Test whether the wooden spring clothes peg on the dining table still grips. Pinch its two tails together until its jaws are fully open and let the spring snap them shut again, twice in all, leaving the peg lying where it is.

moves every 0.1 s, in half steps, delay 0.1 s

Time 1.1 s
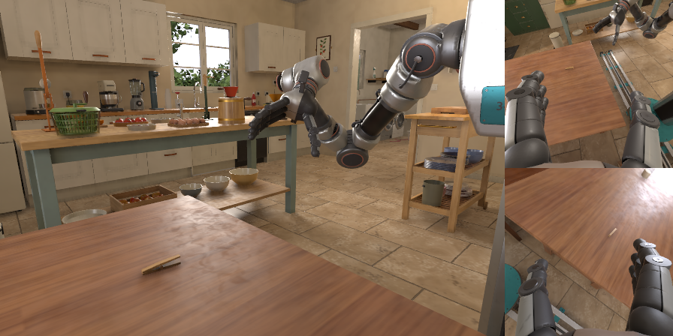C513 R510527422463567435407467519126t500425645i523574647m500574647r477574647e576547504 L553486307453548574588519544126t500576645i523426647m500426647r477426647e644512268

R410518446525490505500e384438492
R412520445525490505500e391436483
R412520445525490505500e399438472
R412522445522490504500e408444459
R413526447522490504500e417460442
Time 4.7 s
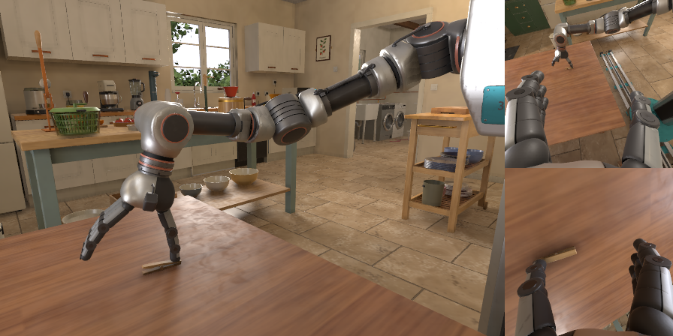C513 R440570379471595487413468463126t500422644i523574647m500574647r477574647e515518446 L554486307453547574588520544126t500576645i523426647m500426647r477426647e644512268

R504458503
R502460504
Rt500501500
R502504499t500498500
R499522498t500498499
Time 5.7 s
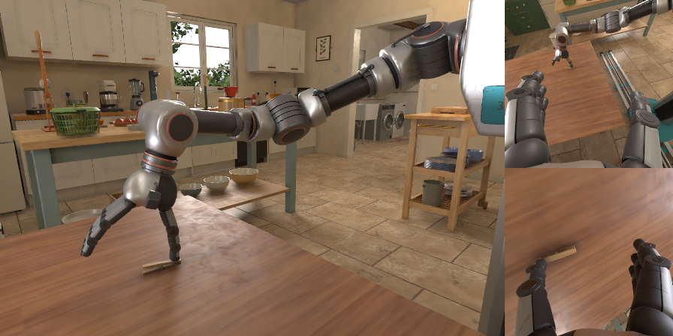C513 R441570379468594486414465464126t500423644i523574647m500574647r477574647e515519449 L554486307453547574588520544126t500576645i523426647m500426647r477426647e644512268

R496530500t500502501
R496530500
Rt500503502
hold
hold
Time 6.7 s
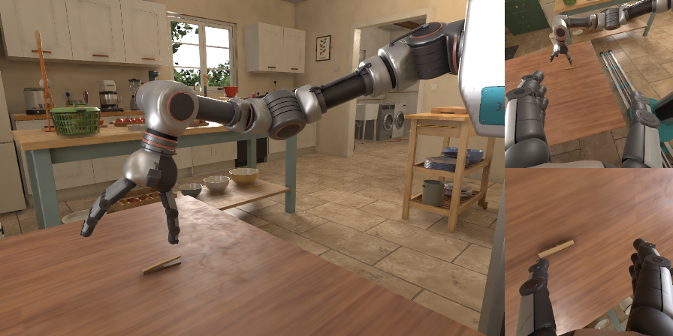C513 R442558380468594486414465463126t500426646i523574647m500574647r477574647e514515451 L553486307453547574588519543126t500576645i523426647m500426647r477426647e644512268

R543416518e498482535
R547430520e499484537
R550442521e500486534
R544458519
R534472513
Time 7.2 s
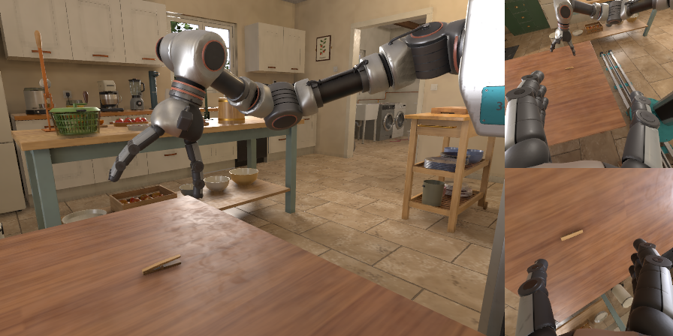C513 R454538385466593485414463464126t500424645i523574647m500574647r477574647e513510461 L553486307453547574588519544126t500576645i523426647m500426647r477426647e644512268

R519486506
hold
hold
hold
hold
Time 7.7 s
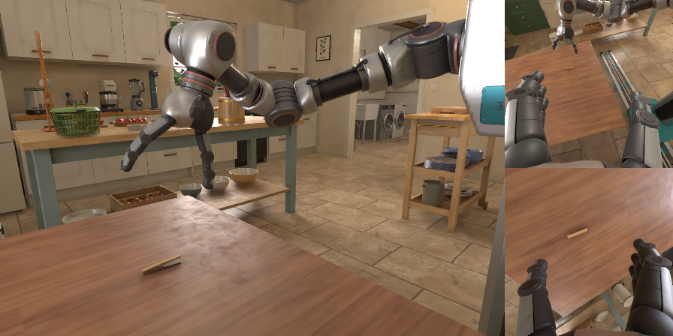C513 R458536386467593486414464464126t500424645i523574647m500574647r477574647e514509464 L553486307453547574588519544126t500576645i523426647m500426647r477426647e644512268

hold
hold
hold
hold
hold
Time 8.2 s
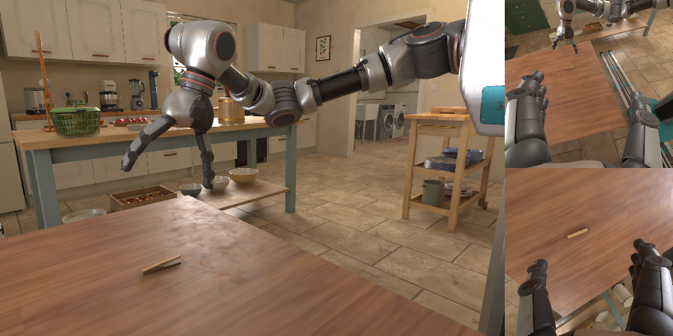C513 R458536386467593486414464464126t500424645i523574647m500574647r477574647e514509464 L553486307453547574588519544126t500576645i523426647m500426647r477426647e644512268

hold
hold
hold
hold
hold
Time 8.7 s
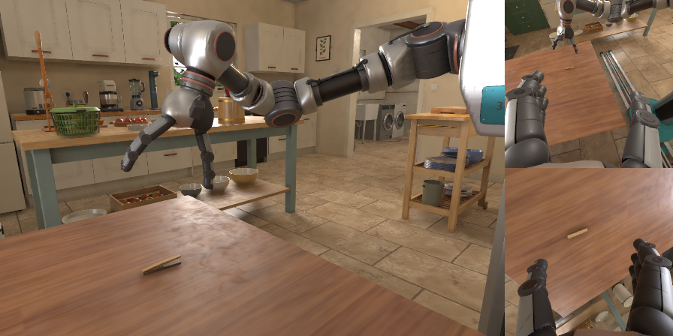C513 R458536386467593486414464464126t500424645i523574647m500574647r477574647e514509464 L553486307453547574588519544126t500576645i523426647m500426647r477426647e644512268

done
